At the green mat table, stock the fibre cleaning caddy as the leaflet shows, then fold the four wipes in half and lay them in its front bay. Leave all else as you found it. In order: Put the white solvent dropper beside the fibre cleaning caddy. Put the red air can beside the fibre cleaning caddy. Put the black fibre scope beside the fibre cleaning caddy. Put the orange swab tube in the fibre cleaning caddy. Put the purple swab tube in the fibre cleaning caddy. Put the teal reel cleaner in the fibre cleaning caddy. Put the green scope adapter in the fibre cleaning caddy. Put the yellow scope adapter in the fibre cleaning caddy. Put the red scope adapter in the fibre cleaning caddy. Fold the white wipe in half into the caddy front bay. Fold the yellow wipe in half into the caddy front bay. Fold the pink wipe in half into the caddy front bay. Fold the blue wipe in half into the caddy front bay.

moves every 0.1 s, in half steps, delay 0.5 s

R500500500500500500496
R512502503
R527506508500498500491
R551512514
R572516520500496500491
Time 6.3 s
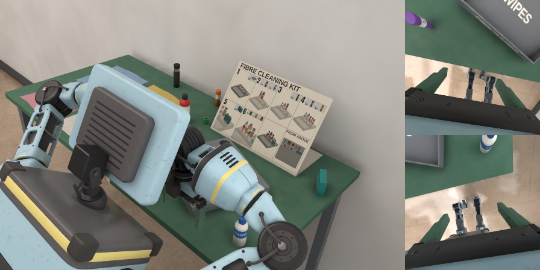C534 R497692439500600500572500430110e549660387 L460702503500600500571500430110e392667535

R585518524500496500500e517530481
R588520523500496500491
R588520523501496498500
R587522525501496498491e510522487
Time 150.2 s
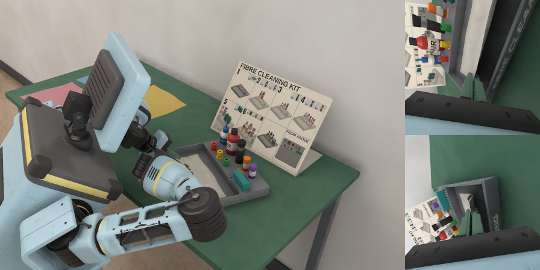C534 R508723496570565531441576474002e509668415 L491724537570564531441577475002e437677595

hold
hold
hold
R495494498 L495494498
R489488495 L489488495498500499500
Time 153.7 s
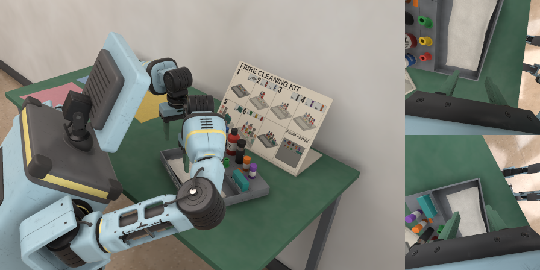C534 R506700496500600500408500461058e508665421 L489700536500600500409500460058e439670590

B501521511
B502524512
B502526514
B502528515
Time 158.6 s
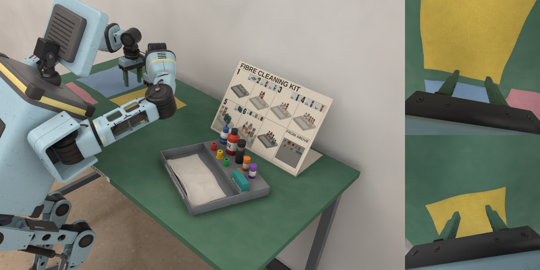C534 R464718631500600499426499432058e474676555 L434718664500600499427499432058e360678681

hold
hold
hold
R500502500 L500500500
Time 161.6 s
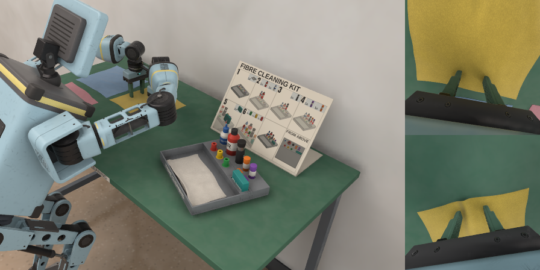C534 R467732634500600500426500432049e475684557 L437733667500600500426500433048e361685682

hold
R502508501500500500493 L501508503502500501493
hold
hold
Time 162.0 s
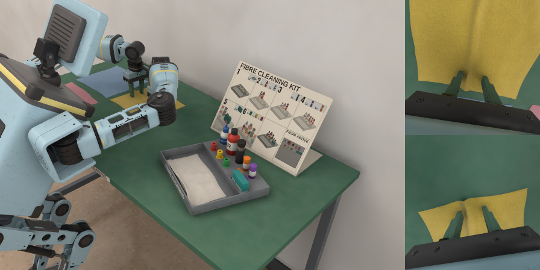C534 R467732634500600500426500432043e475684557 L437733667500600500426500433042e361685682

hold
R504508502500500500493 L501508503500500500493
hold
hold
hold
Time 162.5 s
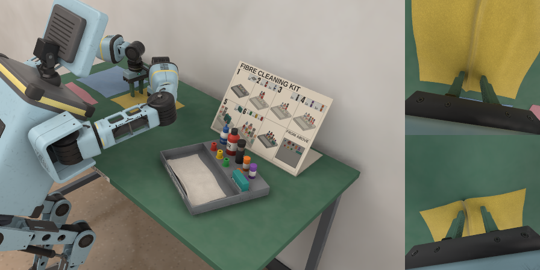C534 R466732634500600500426500432037e475684557 L437733667500600500426500433036e361685682

R502508501500500500493 L501508503500500500493
hold
hold
hold
R502508501500500500493 L501506503500500500493
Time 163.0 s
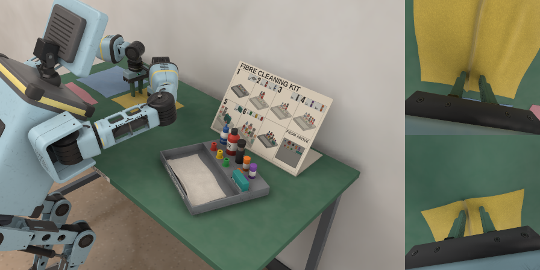C534 R467732634500600500426500432031e475684557 L437733667500600500426500433030e361685682

L501508503
hold
hold
R504506502500500500492 L501508503502500501493
R504508502
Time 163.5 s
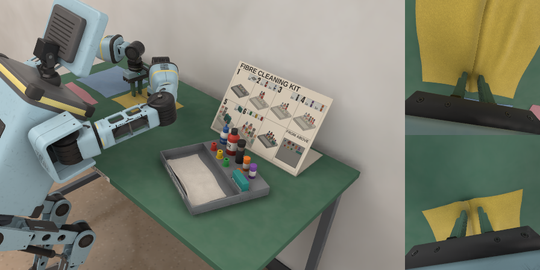C534 R466732634500600500426500432025e475684557 L437733667500600500426500433024e361685682

hold
hold
R502508501500500500496 L502508501500500500496
hold
hold
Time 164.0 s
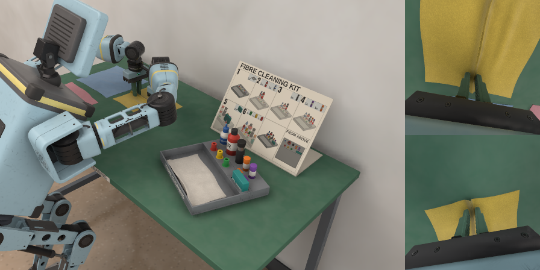C534 R467732634500600500427500432012e475684557 L437733667500600500426500433012e361685682

hold
hold
hold
hold
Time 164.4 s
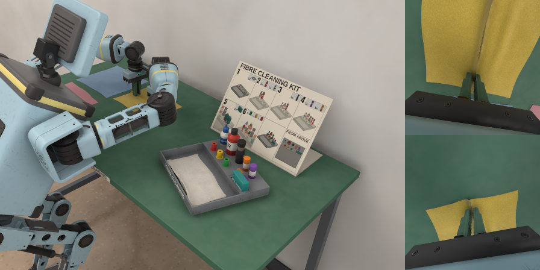C534 R466732634500600500427500432007e475684557 L437733667500600500426500433008e361685682

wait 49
R504504502 L501504503
R504502502 L501502503
R502502501500500500495 L502502501500500500495
hold
hold
hold
hold
hold
R502504501 L500504500
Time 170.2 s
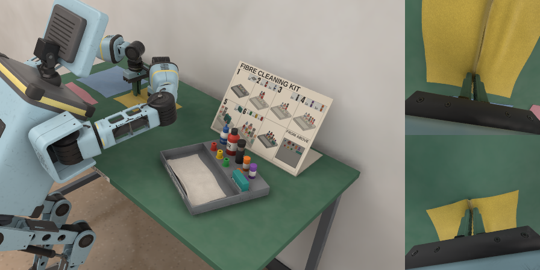C534 R467732634500600500427500432003e475684557 L437733668500600500426500433003e361685682

hold
R502506501 L500506500
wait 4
R502506501500500500517 L500506500499500502517
hold
hold
R498506499498500499500
R498506499498500499521 L500506500500500500521
hold
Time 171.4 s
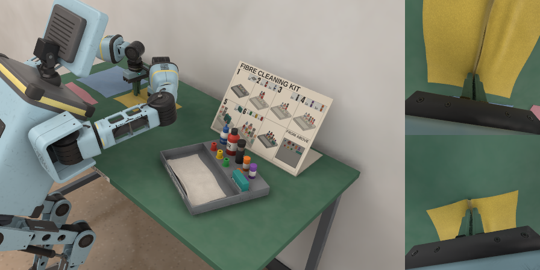C534 R467732634500600500427500432003e475684557 L437733668500600500426501433003e361685682

hold
hold
R498506499500500500521 L498506499500500500521
hold
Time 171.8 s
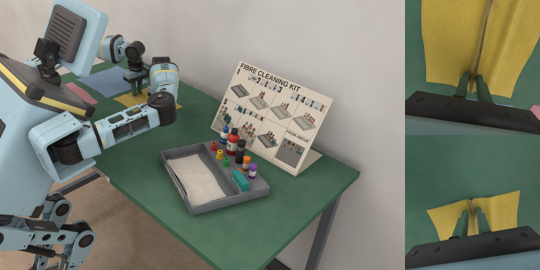C534 R467732634500600500426500432026e475684557 L437733668500600500426500433025e361685682

hold
R496506498
hold
hold
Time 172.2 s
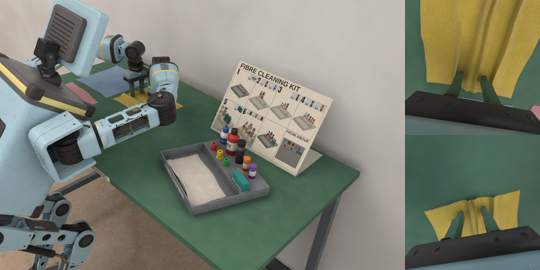C534 R467732634500600500426500432039e475684557 L437733668500600500426500433039e361685682

hold
R496498498 L498498499
R496492498 L498492499
R498488499 L500490500
R500490500 L500490500
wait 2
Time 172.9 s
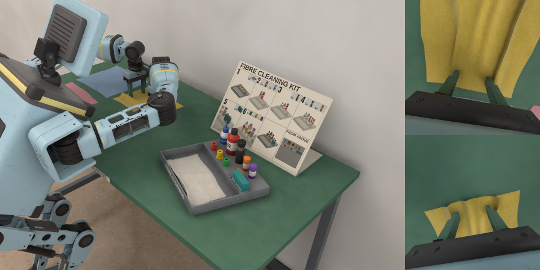C534 R467732634500600500426500433060e475684557 L437733668500600500426500433059e361685682

R500500500500500500472 L502502501500500500472
hold
L500500500
hold
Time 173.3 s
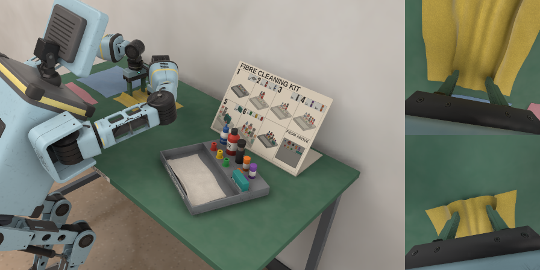C534 R467730634500600500426500432060e475683557 L437731667500600500426500433060e361684682

hold
R500506500 L500506500
R500510500 L500512500
R500510500
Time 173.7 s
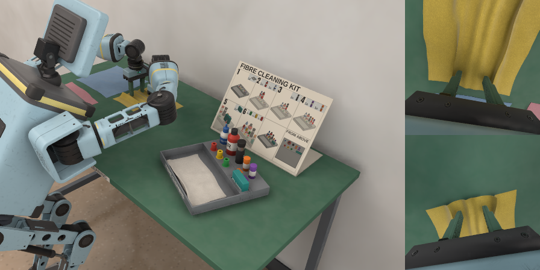C534 R467730634500600500426500432038e475683557 L437731668500600500426500433041e361684682

hold
R500500500
hold
hold
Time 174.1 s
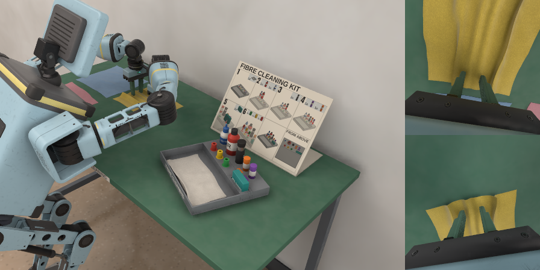C534 R467731634500600500426500432032e475683557 L437732667500600500426500433032e361685682

R500504500 L499504502
R500506500 L500506500
R500508500 L500508500
R500508500 L500508500
hold
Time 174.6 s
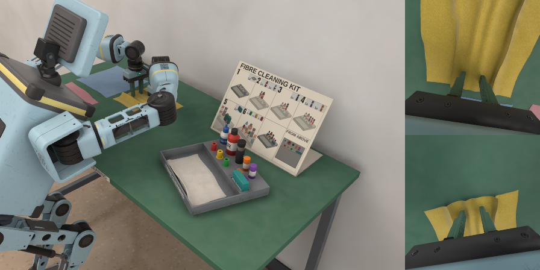C534 R467732634500600500426500432032e475684557 L437732668500600500426500433032e361685682

hold
hold
hold
hold
hold
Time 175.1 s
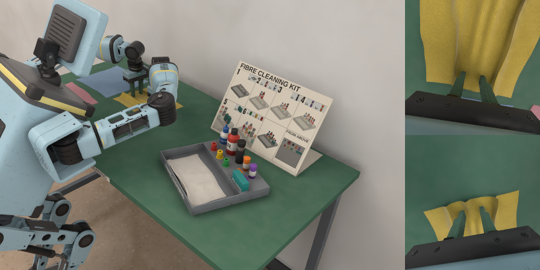C534 R467732634500600500426500432032e475684557 L437733668500600500426500433032e361685682

hold
R500506500500500500493 L500508500499500502494
hold
R502508501
hold
R502508501500500500494 L502508501500500500493
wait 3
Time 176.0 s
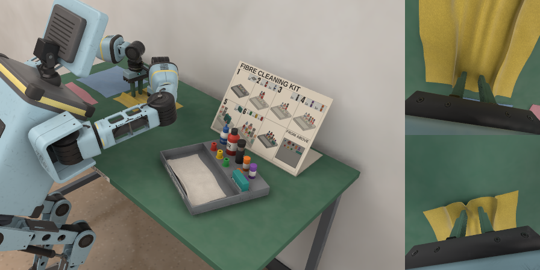C534 R467732634500600500426500432026e475684557 L437733668500600500426500433027e361685682

R503506503500500500493 L502508501500500500492
hold
R502508501
hold
R502508501500500500495 L502508501500500500495
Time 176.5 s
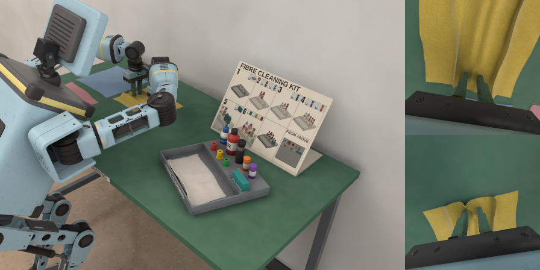C534 R466732634500600500426500432021e475684557 L437733668500600500426500433021e361685682

hold
R502508501500500500497
hold
L499508502500498500495
L499508502500498500495
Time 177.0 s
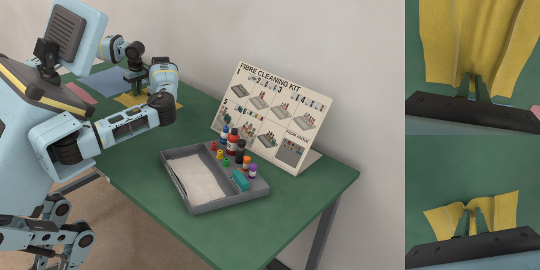C534 R467732634500600500426500432010e475684557 L437733667500600500426500433009e361685682

hold
hold
hold
hold
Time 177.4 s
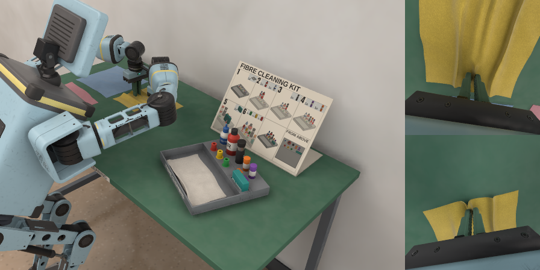C534 R466732634500600500426500432006e475684557 L437733667500600500426500433003e361685682

L501510503
hold
L499508502
hold
hold
hold
R504506502
hold
R502508501
L501510503
hold
L499508502
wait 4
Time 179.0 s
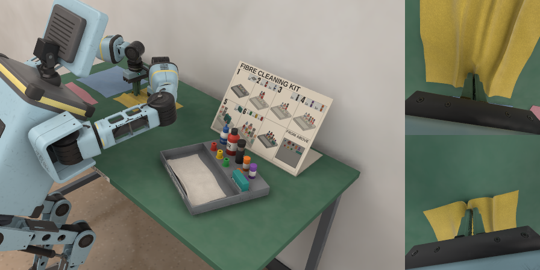C534 R466732634500600500426500432005e475684557 L437733667501600500427501432002e361685682

hold
L501510503
hold
L499508502
hold
hold
hold
hold
hold
L501510503
hold
hold
L499508502
hold
hold
hold
hold
hold
L501510503
hold
L499508502
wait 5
L501510503
hold
hold
hold
R502504501 L499506502
R502502501 L499504502
hold
R502502501
R502502501500500500495
hold
hold
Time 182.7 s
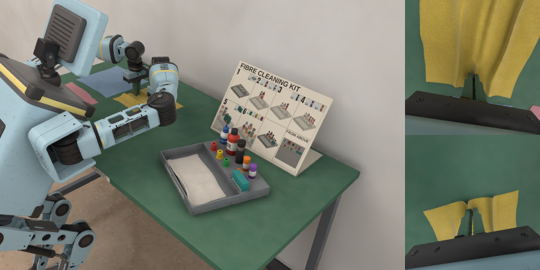C534 R467732634500600500426500432005e475684557 L437733667500600500427500432002e361685682

hold
hold
R502492501 L499494502
R502480501 L499482502
R501466498 L500466500
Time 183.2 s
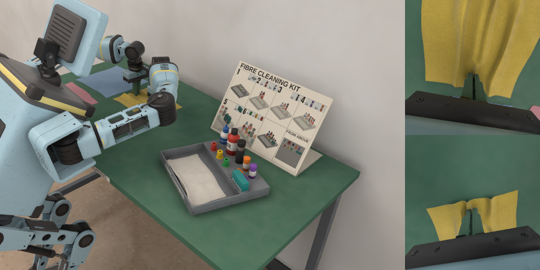C534 R467732634500600500427500432002e475684557 L437733667501600500427500432002e361685682

R501456498 L500456500
R500450500 L500450500
R500452500 L500452500
R500452500 L500452500
R500450500 L500452500e505470489
R500452500 L500452500
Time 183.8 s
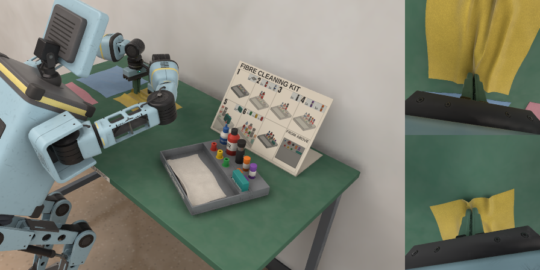C534 R467728634499600500426500432002e475682557 L437729668500600500427500432002e361684682

R500452500 L500452500
R498452499 L498452499
R495452496 L496452498
R491452492 L492452492
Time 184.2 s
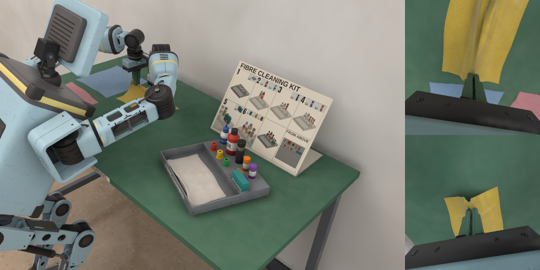C534 R467716634500600500427500432002e472676558 L437717667500600500427500432002e362677679

R486454487 L486456487
R481460483 L479460482
R478466480 L477466479e487476499
R477470479 L477470479
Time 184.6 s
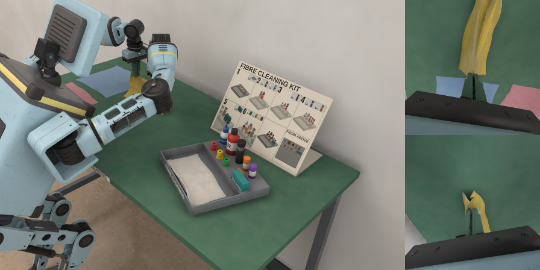C534 R466705634500600500427500432002e470671559 L437706667500600500427500432002e363672677

R478474480 L478474481
R482482486 L482480486
R489488491 L489488491
R495494496 L495494496
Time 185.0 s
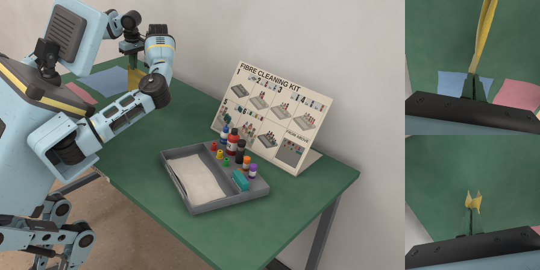C534 R463696631500600500427500432002e469666557 L433697664500600500427500432002e361667676

hold
L500500500
hold
hold
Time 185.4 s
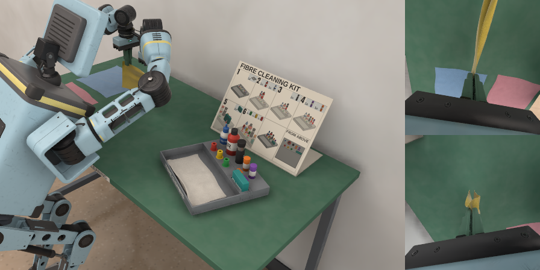C534 R459691627500600500427500432002e469664555 L429692661500600500427501432002e359665677

hold
hold
hold
hold
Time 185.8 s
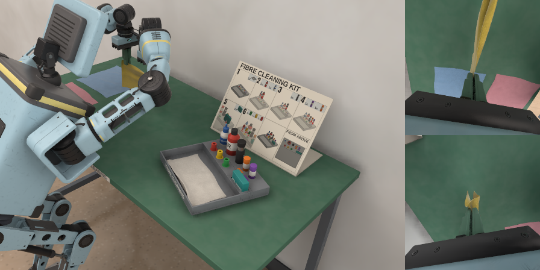C534 R458690627500600500427500432002e469663555 L429691660500600500427500432002e359665677

hold
hold
hold
hold
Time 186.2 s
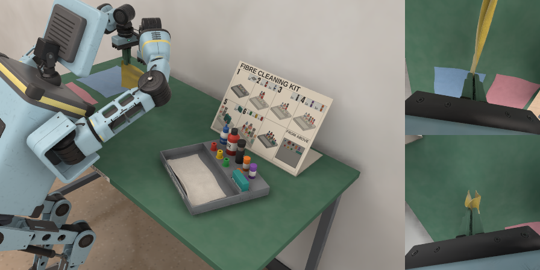C534 R458690627500600500427500432002e469663555 L429691660500600500427500432002e359665677

hold
B500498499
B499495498
R501500498 B499491496
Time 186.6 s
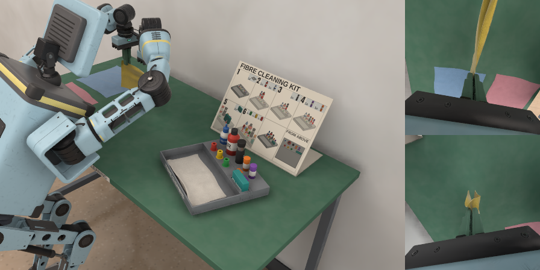C534 R458690627500600500427500432002e469663555 L429691660500600500427500432002e359665677

B498488494
B498485493
B497481491
B497478490
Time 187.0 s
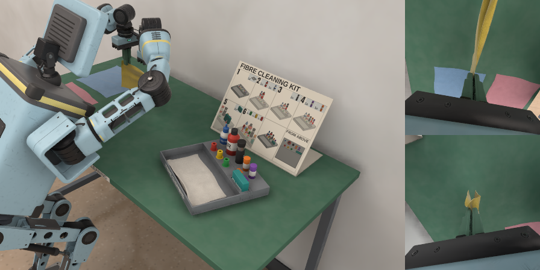C534 R458690627500600500426500432002e469663555 L429691660500600500427500432002e359665676

B496476489
B496473487
B496471486
B495469485
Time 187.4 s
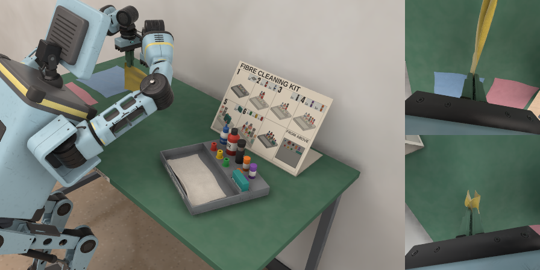C534 R463690619500600500425500434002e473663546 L434691653500600500425500434002e366665670

B495467485
B494465484
B494463483
B494463482
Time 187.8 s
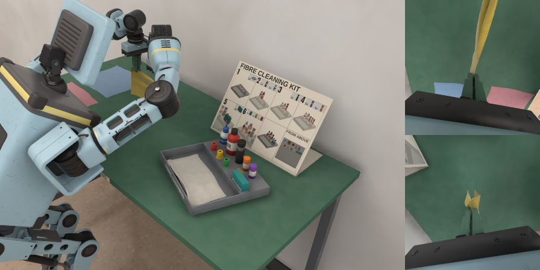C534 R472690605500600500423500436002e479663531 L444691641500600500423500436002e377665659

B494462482
B494462482
B494461482
B494462482
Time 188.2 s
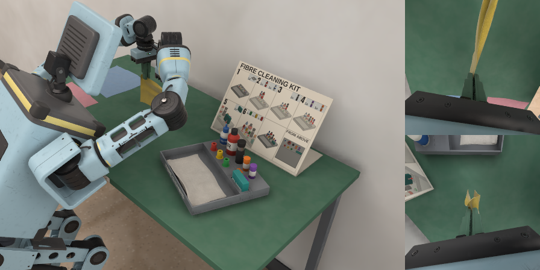C534 R481690589500600500420500440002e484663516 L455691625500600500420500440002e387665648

B494462482
B494462482
B495464483
B495465484
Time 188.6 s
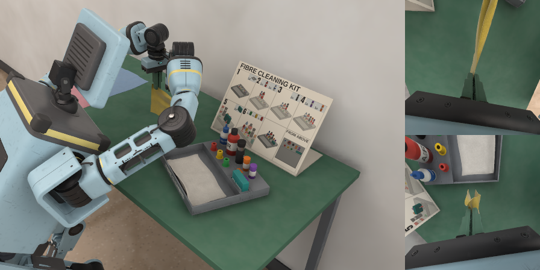C534 R493690564500600500417500445002e493663489 L470691602500600500417500445002e405665627

B495467484
B495469485
B495471486
B496473488
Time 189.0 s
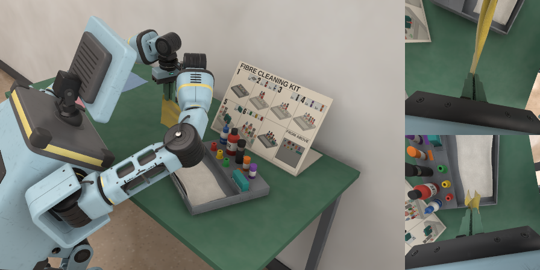C534 R503690542500600500414500449002e498663467 L481691581500600500414500449002e418665610

B496475489
B497478490
B497481491
B498485493
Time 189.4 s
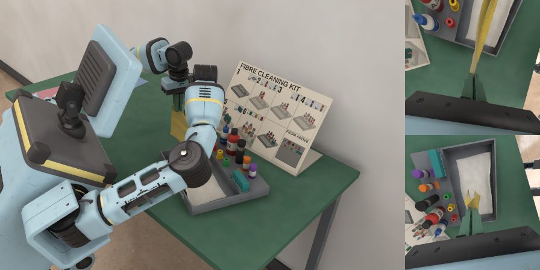C534 R509690524500600500412500453002e501663452 L490691564500600500412500453002e426665598

B498488494
B499491495
B499495497
hold
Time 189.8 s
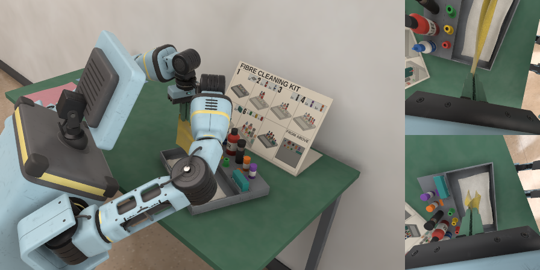C534 R515690507500600500410500456002e504663434 L496691548500600500410500456002e435665583

hold
hold
hold
hold
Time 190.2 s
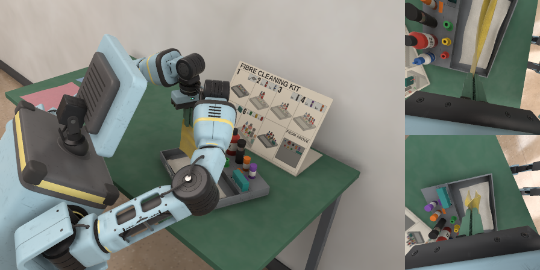C534 R517690500500600500409500458002e505663429 L499691541500600500409500458002e438665579

hold
hold
hold
hold
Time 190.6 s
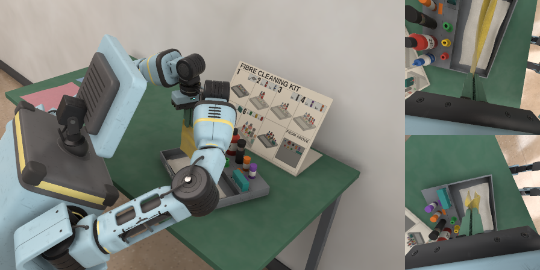C534 R517690501500600500409500458002e505663429 L499691542500600500409500458002e437665579

R505500502 L505500502
R511502505 L511502505
R519504506 L518504508
R525506509500502500500 L525504509500502500500
R526506509 L528504510
R526504509 L527504512
